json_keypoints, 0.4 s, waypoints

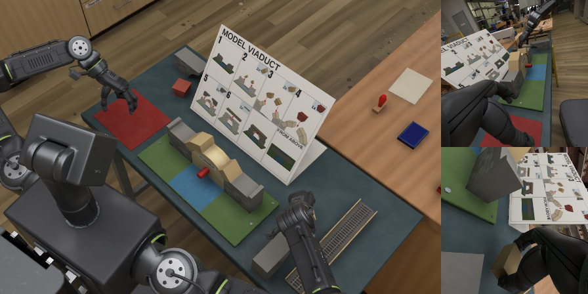R 453 -325 57, 28 -33 -90, 77 64 0, 45, tips 13 9 105, 20 66 106, 5 66 105, -8 35 47, -18 35 43. L 411 273 143, -33 -18 -93, -48 88 0, 66, tips 13 0 105, 20 -79 106, 5 -79 106, -8 -34 55, -18 -33 50. Base. Camera -135 -459 1177, 47 32 -82, 55 -83 -1
{"right": {"points": [419.7, -286.1, 165.6, 428.0, -346.1, 57.1, 477.7, -304.7, 57.3], "thumb": [13.0, 9.0, 104.7], "index": [19.6, 66.4, 105.8], "middle": [5.3, 66.4, 105.4], "ring": [-8.4, 34.7, 47.2], "little": [-18.3, 35.2, 42.5]}, "left": {"points": [450.5, 294.7, 254.5, 390.0, 311.4, 143.5, 431.3, 235.4, 143.3], "thumb": [13.0, 0.3, 104.7], "index": [20.3, -78.7, 105.6], "middle": [5.0, -78.9, 105.6], "ring": [-8.0, -33.5, 55.3], "little": [-17.6, -32.7, 49.8]}, "base": [0.0, 0.0, 0.000]}

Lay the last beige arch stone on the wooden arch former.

{"right": {"points": [440.0, -255.2, 241.8, 433.4, -292.0, 125.1, 480.1, -274.9, 127.7], "thumb": [14.0, 30.1, 101.6], "index": [18.6, 55.1, 104.3], "middle": [5.1, 56.0, 103.1], "ring": [-8.5, 34.9, 47.2], "little": [-18.1, 35.2, 42.4]}, "left": {"points": [450.3, 294.7, 254.7, 389.7, 311.4, 143.6, 431.1, 235.3, 143.4], "thumb": [13.0, 1.1, 104.7], "index": [20.2, -79.2, 105.5], "middle": [5.0, -79.0, 105.6], "ring": [-8.1, -33.6, 55.3], "little": [-17.4, -32.6, 49.8]}, "base": [0.0, -0.2, 0.000]}
